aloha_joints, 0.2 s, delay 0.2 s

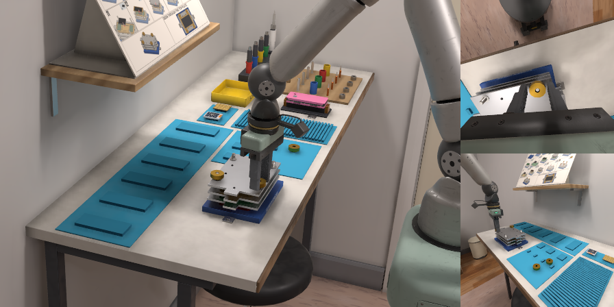R joints 32 24 33 123 -21 38 -154, 451 -25 81, 0 0 -100, 18 98 0, 36. Torso joints 536. Camera 67 1387 839, 28 -86 -43, -94 -33 5
[0.551, 0.423, 0.572, 2.152, -0.373, 0.665, -2.685, 0.33, 0.536]

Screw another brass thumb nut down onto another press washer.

[0.550, 0.422, 0.570, 2.152, -0.371, 0.664, -2.679, 0.22, 0.536]
